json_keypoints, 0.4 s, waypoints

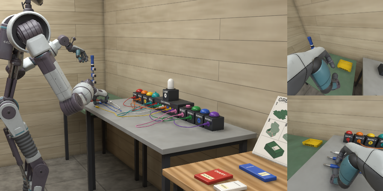R 611 248 4, 15 46 -87, 99 -3 15, 10, tips 25 37 134, 26 80 135, 8 54 93. L 595 554 301, 30 -36 -88, -76 -64 0, 10, tips 24 -37 133, 26 -80 135, 9 -54 93. Base. Camera -360 -2345 553, 45 87 -17, 89 -46 -1
{"right": {"points": [593.2, 192.5, 108.7, 596.3, 248.6, 1.7, 625.6, 247.6, 6.1], "thumb": [24.6, 37.1, 133.6], "index": [26.2, 80.3, 135.3], "middle": [8.1, 54.0, 93.2]}, "left": {"points": [558.3, 596.8, 407.6, 583.1, 544.4, 301.5, 605.9, 563.7, 301.5], "thumb": [24.2, -36.8, 133.4], "index": [26.0, -79.8, 135.1], "middle": [8.7, -54.2, 92.8]}, "base": [0.0, 0.0, 0.000]}

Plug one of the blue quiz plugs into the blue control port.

{"right": {"points": [593.9, 192.4, 102.5, 597.6, 249.0, -4.1, 624.4, 248.1, -0.2], "thumb": [24.3, 38.4, 133.5], "index": [26.2, 76.3, 135.3], "middle": [8.0, 54.0, 93.3]}, "left": {"points": [558.3, 596.8, 407.5, 583.1, 544.4, 301.3, 605.8, 563.6, 301.3], "thumb": [24.1, -36.1, 133.4], "index": [25.9, -80.4, 135.4], "middle": [8.0, -54.7, 92.5]}}
